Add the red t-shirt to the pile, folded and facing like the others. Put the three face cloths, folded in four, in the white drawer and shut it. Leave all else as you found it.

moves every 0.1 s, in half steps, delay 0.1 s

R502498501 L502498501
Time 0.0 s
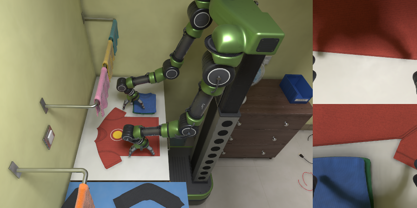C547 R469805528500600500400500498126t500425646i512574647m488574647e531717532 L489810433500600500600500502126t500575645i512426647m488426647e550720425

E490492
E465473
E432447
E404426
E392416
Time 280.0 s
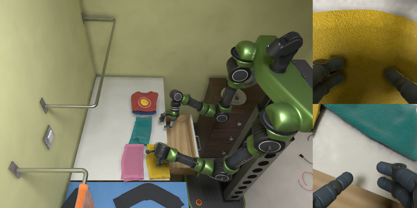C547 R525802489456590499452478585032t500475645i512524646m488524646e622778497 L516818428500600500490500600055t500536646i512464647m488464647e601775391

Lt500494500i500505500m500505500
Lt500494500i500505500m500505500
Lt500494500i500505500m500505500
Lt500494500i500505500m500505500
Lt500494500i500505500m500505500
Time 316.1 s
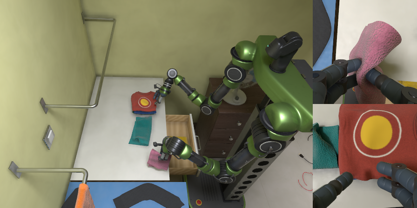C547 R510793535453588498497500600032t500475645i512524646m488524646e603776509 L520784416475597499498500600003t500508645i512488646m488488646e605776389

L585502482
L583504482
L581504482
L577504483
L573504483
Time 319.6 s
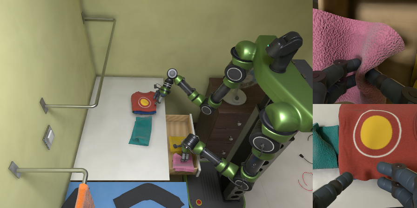C547 R510793535453588499497500600032t500475645i512524646m488524646e603776509 L558828437495598479498521598003t500508645i512487647m488488646e631778381

hold
hold
hold
L502500498
hold
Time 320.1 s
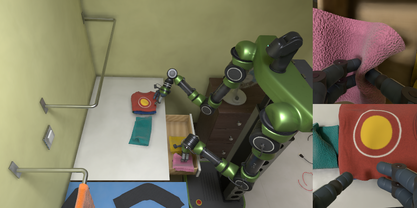C547 R510793535453588499497500600032t500475645i512524646m488524646e603776509 L558829437495598479498521598003t500508645i512487647m488488646e631778381

hold
L500500500
L500502504
L501502508498500500500
L501504510
L501504512496498500500
L501506512
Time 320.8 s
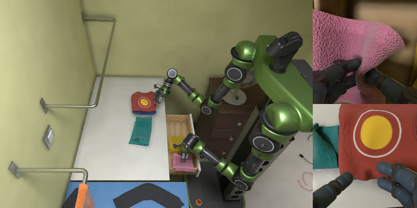C547 R510793535453588499497500600032t500475645i512524646m488524646e603776509 L558829439495597478498522597003t500508645i512487647m488488646e630778382

L503506512496498498500
L501508512496500498500
L501506512
L501508514496500500500
L503508512496500500500
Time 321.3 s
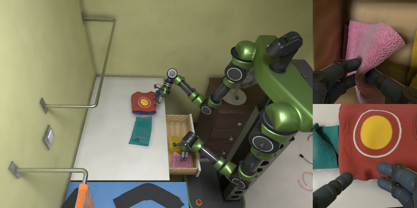C547 R510793535453588499497500600032t500475645i512524646m488524646e603776509 L558831441496597475498525597003t500508645i512487647m488488647e627778383

L501508512496500500500
L501508512
L501508512496500498500
L501508512
L501508512496500498500
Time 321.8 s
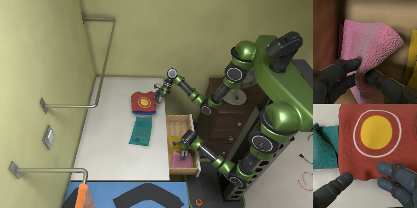C547 R510793535453588499497500600032t500475645i512524646m488524646e603776509 L558833444496596472498528596003t500507645i512487647m488488647e626778385

L501510510
L501510510496498500500
L501510510
L503510510496500500500
L503510510
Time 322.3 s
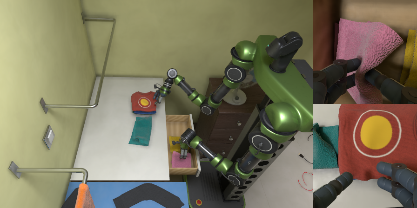C547 R510793535453588499497500600032t500475645i512524646m488524646e603776509 L558835446497595470497530595003t500507645i512487647m488488647e623778387

L503510510496500500500
L501510508
L501510508496500500500
L501510510
L501512510
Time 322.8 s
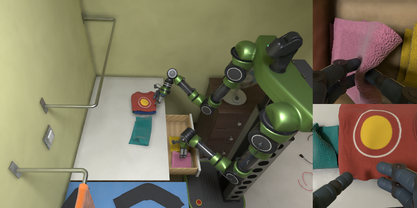C547 R510793535453588499497500600032t500475645i512524646m488524646e603776509 L558837448497594467497533594003t500507645i512487647m488488647e622778388

L501512508498500500500
L502512506
L502512506496500500500
L502512506
L500512504496500500500t500469480
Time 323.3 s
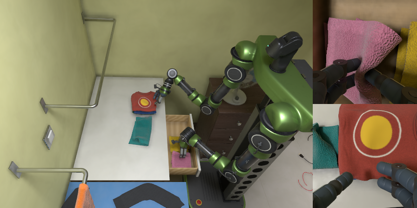C547 R510793535453588498497500600032t500475645i512524646m488524646e603776509 L558840450497594465497534594003t500507644i512487647m488488647e620778390

L500514504
L500514504498500500500
L502514502
L502514500498500500500
L502514500
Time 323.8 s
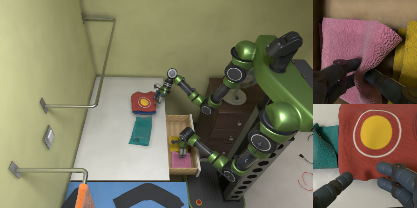C547 R510793535453588498497500600032t500475645i512524646m488524646e603776509 L558843451497593464497536593003t500507644i512487647m488487647e619778391

L502514500
L502512500
hold
L502504498500500500500
hold
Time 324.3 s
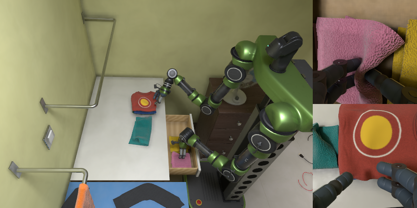C547 R510793535453588498497500600032t500475645i512524646m488524646e603776509 L558845451497593463497537593003t500507644i512487647m488487647e618778392

L502500498
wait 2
L500498500t500473483i500523488m500523488
L500496502498500500500t500491494i500508495m500508495
L500496504t500513500i500491499m500491499
L502494504t500522501i500486500m500485500
L502494504t500523502i500485501m500484501
